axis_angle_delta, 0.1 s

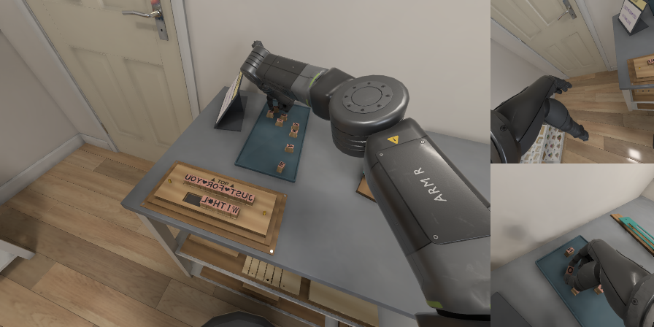R 773 -266 28, 38 -1 -93, -4 -100 0, 9, tips 15 29 124, 15 62 126, 6 43 74, -10 40 66, -22 40 59. L 385 334 276, 0 0 -100, -100 0 0, 96, tips 15 12 123, 21 -106 124, 4 -106 125, -13 -107 122, -28 -104 102. Base. Head -12 35. Camera 199 -16 406, 64 -17 -75, -20 -98 5

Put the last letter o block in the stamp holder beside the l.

right position: 0.0 0.0 0.5; gripper: 0.0; thumb: 0.1 1.2 -0.4; index: 0.2 -1.4 -0.5; middle: 0.0 0.0 -0.3; ring: 0.0 0.0 -0.3; little: 0.1 0.0 -0.2
left position: 0.0 0.0 0.0
base: 0.0 0.0 0.0
head: 0.1 -0.1
